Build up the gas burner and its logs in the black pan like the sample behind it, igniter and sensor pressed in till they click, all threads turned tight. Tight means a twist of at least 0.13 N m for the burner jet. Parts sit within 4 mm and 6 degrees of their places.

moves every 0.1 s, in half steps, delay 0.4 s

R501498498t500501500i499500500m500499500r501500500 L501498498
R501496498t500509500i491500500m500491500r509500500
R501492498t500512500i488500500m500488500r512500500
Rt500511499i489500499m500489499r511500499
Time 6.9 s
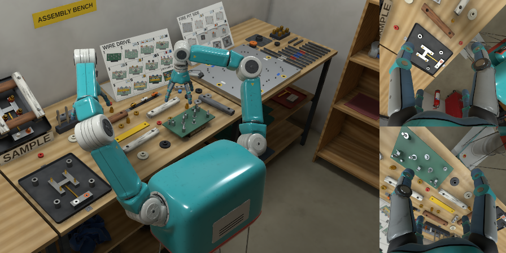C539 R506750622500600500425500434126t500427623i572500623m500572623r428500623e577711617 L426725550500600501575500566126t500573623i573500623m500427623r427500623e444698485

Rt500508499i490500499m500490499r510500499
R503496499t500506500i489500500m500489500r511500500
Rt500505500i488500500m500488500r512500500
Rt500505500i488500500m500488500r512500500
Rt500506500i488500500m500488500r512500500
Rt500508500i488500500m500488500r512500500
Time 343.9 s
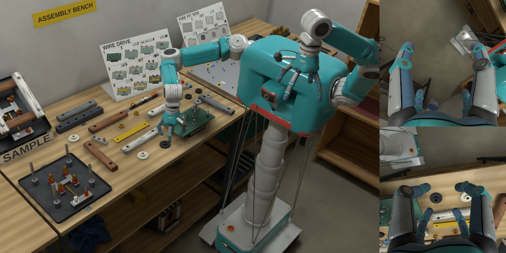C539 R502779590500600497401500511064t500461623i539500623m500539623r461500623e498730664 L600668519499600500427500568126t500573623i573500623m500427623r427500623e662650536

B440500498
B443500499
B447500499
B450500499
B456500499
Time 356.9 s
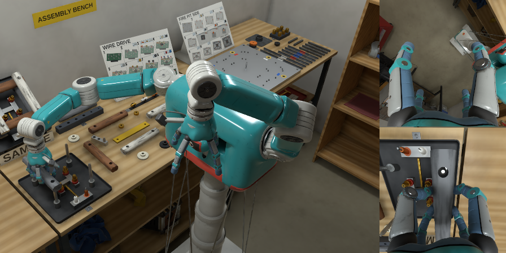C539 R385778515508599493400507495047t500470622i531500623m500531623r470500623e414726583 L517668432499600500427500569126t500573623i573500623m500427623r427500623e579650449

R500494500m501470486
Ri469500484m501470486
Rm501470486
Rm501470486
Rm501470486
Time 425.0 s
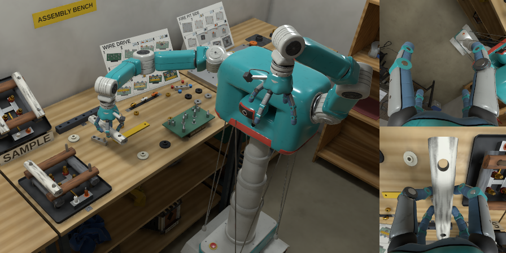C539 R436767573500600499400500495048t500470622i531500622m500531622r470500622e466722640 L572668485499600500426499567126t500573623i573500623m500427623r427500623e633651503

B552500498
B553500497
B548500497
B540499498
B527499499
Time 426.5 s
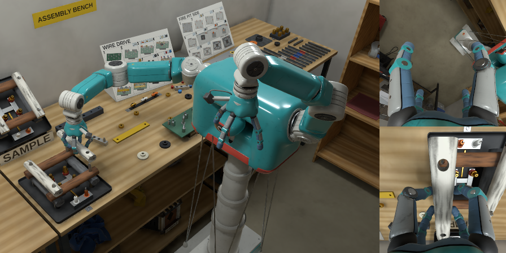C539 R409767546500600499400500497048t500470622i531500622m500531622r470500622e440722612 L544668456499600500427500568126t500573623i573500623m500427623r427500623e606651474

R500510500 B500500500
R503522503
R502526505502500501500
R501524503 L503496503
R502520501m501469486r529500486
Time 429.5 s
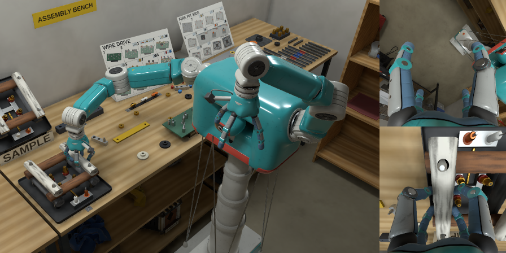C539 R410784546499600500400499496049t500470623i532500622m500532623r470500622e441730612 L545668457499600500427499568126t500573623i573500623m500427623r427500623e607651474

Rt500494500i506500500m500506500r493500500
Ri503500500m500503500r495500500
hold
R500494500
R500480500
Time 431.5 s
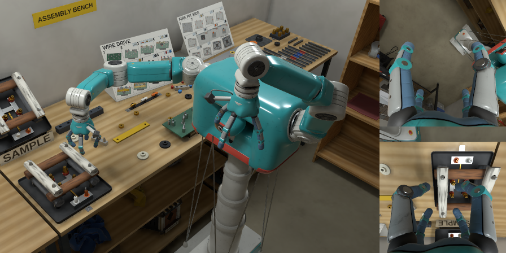C539 R419757538499600500400499496066t500460623i540500623m500540623r460500623e440718606 L545668457499600500427500568126t500573623i573500623m500427623r427500623e607651474

hold
hold
hold
hold
hold
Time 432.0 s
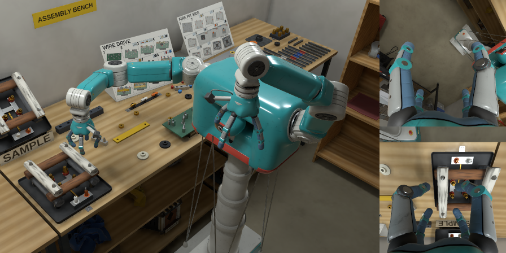C539 R419757538500600500400500496066t500460623i540500623m500540623r460500623e440718606 L545668457499600500427499568126t500573623i573500623m500427623r427500623e607651474

hold
hold
hold
hold
hold
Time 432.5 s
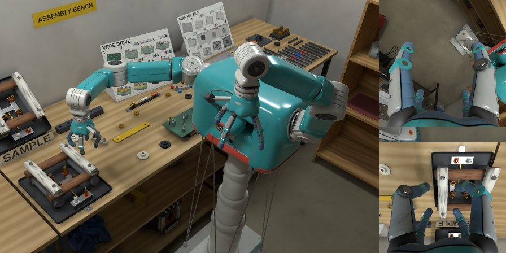C539 R419757538500600500400500496066t500460623i540500623m500540623r460500623e440718606 L545668457499600500427499568126t500573623i573500623m500427623r427500623e607651474

done
